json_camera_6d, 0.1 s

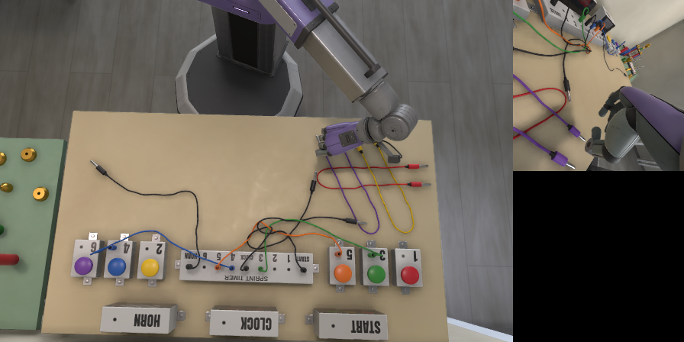R 205 -71 1072, -10 -7 99, -93 36 -7, 7, tips 17 29 104, 18 67 105, 6 36 87, -9 32 79, -18 32 70. Base. Camera 1120, 0 -23 -97
{"arm": {"position": [0.205, -0.071, 1.072], "rotation": [0.348, 0.932, 0.104, -0.932, 0.355, -0.067], "gripper": 0.007, "thumb": [0.017, 0.029, 0.104], "index": [0.018, 0.067, 0.105], "middle": [0.006, 0.036, 0.087], "ring": [-0.009, 0.032, 0.079], "little": [-0.018, 0.032, 0.070]}, "base": [0.000, 0.000, 0.000]}

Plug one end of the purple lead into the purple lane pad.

{"arm": {"position": [0.198, -0.079, 1.115], "rotation": [0.326, 0.896, 0.301, -0.927, 0.365, -0.084], "gripper": 0.007, "thumb": [0.018, 0.029, 0.104], "index": [0.018, 0.067, 0.105], "middle": [0.006, 0.037, 0.086], "ring": [-0.009, 0.032, 0.078], "little": [-0.018, 0.032, 0.071]}, "base": [0.000, 0.000, 0.000]}
